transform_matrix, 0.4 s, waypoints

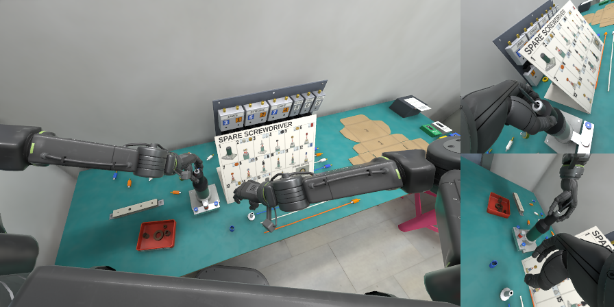R 343 -26 166, 0 0 -100, 50 87 0, 31, tips 13 18 105, 20 61 105, 5 61 105, -8 34 56, -18 33 50. L 426 147 190, -9 -20 -98, -97 23 4, 30, tips 26 -17 104, 19 -62 105, 2 -58 104, -9 -35 47, -18 -35 43. Base. Head 4 52. Camera 129 7 701, 61 5 -79, 8 -100 0
right matrix: -0.867 0.498 0.000 0.343 0.498 0.867 -0.002 -0.026 -0.001 -0.001 -1.000 0.166; gripper: 0.031; thumb: 0.013 0.018 0.105; index: 0.020 0.061 0.105; middle: 0.005 0.061 0.105; ring: -0.008 0.034 0.056; little: -0.018 0.033 0.050
left matrix: -0.216 -0.972 -0.090 0.426 -0.953 0.230 -0.196 0.147 0.211 0.044 -0.977 0.190; gripper: 0.030; thumb: 0.026 -0.017 0.104; index: 0.019 -0.062 0.105; middle: 0.002 -0.058 0.104; ring: -0.009 -0.035 0.047; little: -0.018 -0.035 0.043
base: 0.000 0.000 0.000
head: 0.076 0.908

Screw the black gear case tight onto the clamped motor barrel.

right matrix: -0.869 0.495 0.002 0.343 0.495 0.869 -0.004 -0.028 -0.003 -0.002 -1.000 0.166; little: -0.017 0.033 0.050
left matrix: 0.084 -0.996 -0.036 0.424 -0.973 -0.074 -0.217 0.143 0.213 0.053 -0.976 0.190; gripper: 0.046; thumb: 0.020 -0.009 0.104; index: 0.019 -0.070 0.105; middle: 0.003 -0.069 0.105; ring: -0.009 -0.034 0.049; little: -0.018 -0.033 0.045
base: 0.000 0.000 0.001
